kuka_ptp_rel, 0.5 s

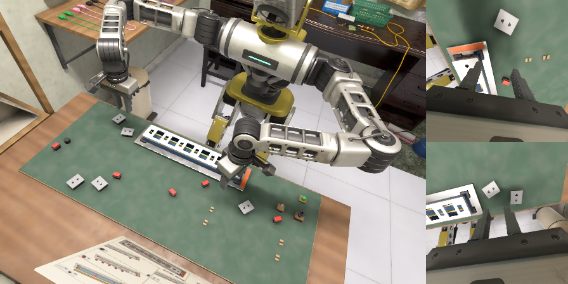R joints 107 74 -102 113 -84 92 -145, 384 -336 122, -1 0 -100, 7 -100 0, 27. L joints 95 30 -95 104 -87 86 -35, 420 86 88, 0 -1 -100, 95 -31 0, 56. Torso joints 319. Base. Camera 809 156 728, -59 -22 -78, -47 87 11

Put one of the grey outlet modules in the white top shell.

R: PTP_REL {A1 0.94, A2 -0.03, A3 -2.01, A4 0.17, A5 -0.20, A6 -1.13, A7 0.02}
L: PTP_REL {A1 -4.65, A2 9.76, A3 -1.80, A4 -1.45, A5 -4.97, A6 -3.20, A7 -22.23}
SET_torso({t1 4.9})
